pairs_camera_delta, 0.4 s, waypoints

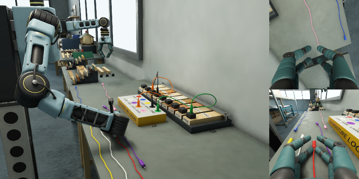R -120 126 1017, -28 1 96, 96 -9 28, 14, tips 19 -15 131, 19 15 131, -19 9 130, -19 -9 130. L -199 -233 1559, 1 98 19, -100 0 8, 14, tips 19 15 131, 19 -15 131, -19 -15 131, -19 16 131. Base. Camera 419, -2 -96 -27

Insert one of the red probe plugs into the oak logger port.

R: position x=-1 y=-18 z=-5 rotation rx=+0.0 ry=+0.0 rz=+0.1 grip=+1 thumb thumb_x=+0 thumb_y=+0 thumb_z=+1 index index_x=+0 index_y=+0 index_z=+0 middle middle_x=-1 middle_y=-10 middle_z=-4 ring ring_x=-1 ring_y=+11 ring_z=-5 | L: position x=+0 y=+0 z=+0 grip=-1 thumb thumb_x=+0 thumb_y=+0 thumb_z=+0 index index_x=+0 index_y=-1 index_z=+0 middle middle_x=+0 middle_y=-1 middle_z=+0 ring ring_x=+0 ring_y=+0 ring_z=+0 | base forward=+0 left=+0 turn_left=+0.0
